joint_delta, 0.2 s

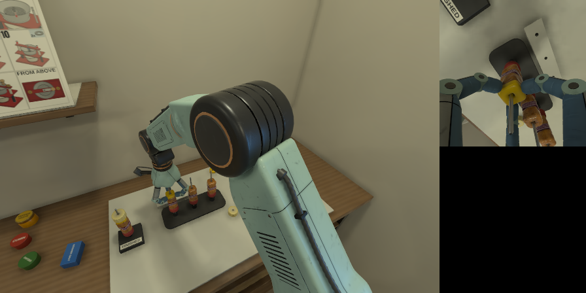R joints -16 29 93 -2 53 75, 509 145 139, 0 0 -100, 52 -85 0, 30, tips 0 -24 132, 18 10 132, -20 11 132. Torso joints 309. Base. Camera 47 172 695, 71 -35 -61, -44 -90 0

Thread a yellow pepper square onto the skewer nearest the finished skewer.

R500501498500500500485t500503498i497499498m504498498 B500500500
